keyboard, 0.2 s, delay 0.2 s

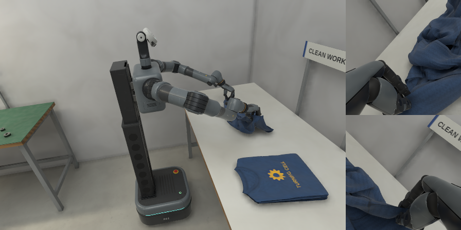R 425 719 1101, 30 94 13, 87 -33 38, 0, tips 15 35 124, 24 49 124, 6 49 125, -13 46 120. L 372 789 1511, 0 100 0, -97 0 26, 1, tips 16 -35 124, 24 -52 125, 6 -53 125, -13 -48 121. Base. Camera 1655, -5 51 86, 99 11 0

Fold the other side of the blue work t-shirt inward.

R> w1 L> x1
